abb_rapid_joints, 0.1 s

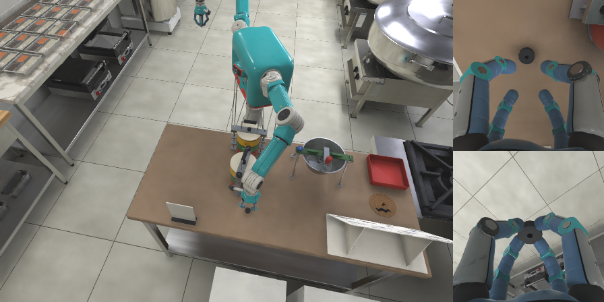R joints 65 131 -56 120 121 -90 29, 244 -517 283, 0 0 -100, 95 -33 0, 21, tips 0 -16 123, 19 0 122, 0 18 123, -16 0 123. L joints 83 103 -120 65 -56 65 -109, 297 751 90, -1 1 -100, 25 -97 -1, 42, tips 0 28 123, 28 0 123, 0 -28 123, -28 0 123. Torso joints 506. Base. Camera 534 1209 1201, -15 -56 -81, -97 26 0
T_ROB_R: MoveAbsJ [64.6,131.1,-56.1,119.9,120.8,-90.1,29.3], vmax, fine, tool0;
T_ROB_R: g_MoveTo 20.9;
T_ROB_R: Set_thumb [0.0,-16.2,122.6];
T_ROB_R: Set_index [18.5,0.0,122.5];
T_ROB_R: Set_middle [0.0,18.1,122.5];
T_ROB_R: Set_ring [-15.7,0.0,123.2];
T_ROB_L: MoveAbsJ [83.2,102.6,-120.5,65.0,-56.2,64.8,-109.4], vmax, fine, tool0;
T_ROB_L: g_MoveTo 42.1;
T_ROB_L: Set_thumb [0.0,27.7,123.2];
T_ROB_L: Set_index [27.9,0.0,123.2];
T_ROB_L: Set_middle [0.0,-27.9,123.2];
T_ROB_L: Set_ring [-27.9,0.0,123.2];
Set_torso [506.3];
Set_base [0.0,0.0,0.0];

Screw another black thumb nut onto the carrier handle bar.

T_ROB_R: g_MoveTo 6.4;
T_ROB_R: Set_thumb [0.0,-5.3,117.2];
T_ROB_R: Set_index [2.6,-1.0,114.5];
T_ROB_R: Set_middle [0.0,3.0,115.1];
T_ROB_R: Set_ring [-0.5,-1.0,116.0];
T_ROB_L: MoveAbsJ [77.1,99.4,-121.3,63.1,-50.9,59.3,-112.2], vmax, fine, tool0;
T_ROB_L: Set_thumb [0.0,27.4,122.8];
T_ROB_L: Set_index [27.2,0.0,123.3];
T_ROB_L: Set_middle [0.0,-27.2,123.3];
T_ROB_L: Set_ring [-27.2,0.0,123.3];
Set_base [0.3,0.0,0.0];
